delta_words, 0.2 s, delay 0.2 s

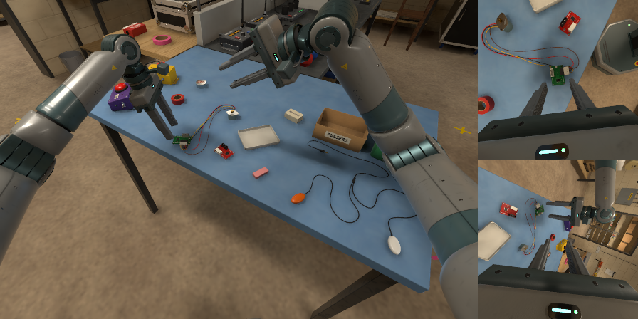R -22 275 542, -71 55 44, -52 -83 20, 40. L -224 476 572, 26 97 0, 0 0 -100, 58. Camera 531, 0 74 68, 100 0 0

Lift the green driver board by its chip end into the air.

R right 0 L right 5 down 32 near 1 tipaway 0 close 3
